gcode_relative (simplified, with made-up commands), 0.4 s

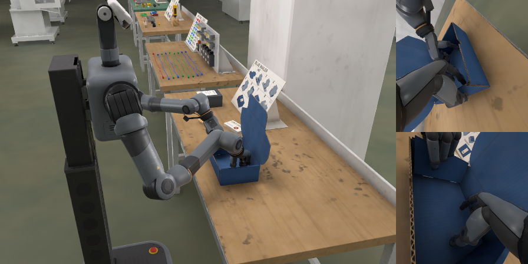R 534 -66 18, 1 0 -100, 74 67 1, 51, tips 17 1 123, 28 92 125, 6 44 75, -13 40 67. L 490 106 56, 33 18 -93, -23 97 10, 7, tips 16 -31 122, 25 -67 124, 6 -44 67, -13 -42 59. Base. Camera 44 -1319 907, 21 86 -46, 97 -24 -1

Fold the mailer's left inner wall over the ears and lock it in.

T1 G91 G1 X0.0 Y0.0 Z0.0 A0.0 B0.0 C0.0 S35.7
T2 G91 G1 X0.4 Y0.1 Z0.1 A0.0 B0.0 C0.0 S0.0
T2 M100 (thumb) 0.8 -4.9 -1.9
T2 M100 (index) -0.6 4.8 -1.7
T2 M100 (middle) 0.0 -0.5 -1.3
T2 M100 (ring) 0.0 -0.2 -1.1
